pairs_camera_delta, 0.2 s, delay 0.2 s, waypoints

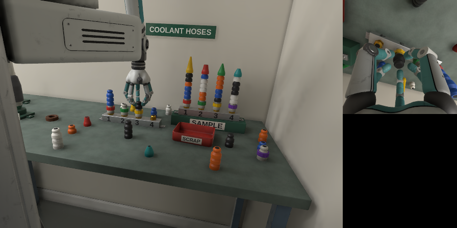R -149 -53 922, -5 94 33, -74 -26 62, 45, tips 0 -32 142, 26 -8 143, 16 23 144, -18 25 145, -29 -10 145. Base. Camera 1231, 6 -94 -33

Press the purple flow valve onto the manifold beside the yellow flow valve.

position x=+0 y=+1 z=-1 rotation rx=-0.3 ry=-0.4 rz=-0.1 grip=+1 thumb thumb_x=+0 thumb_y=+1 thumb_z=+4 index index_x=+4 index_y=-2 index_z=+3 middle middle_x=+2 middle_y=+2 middle_z=+2 ring ring_x=+0 ring_y=-1 ring_z=+2 little little_x=-1 little_y=-1 little_z=+2 | base forward=+0 left=+0 turn_left=+0.0
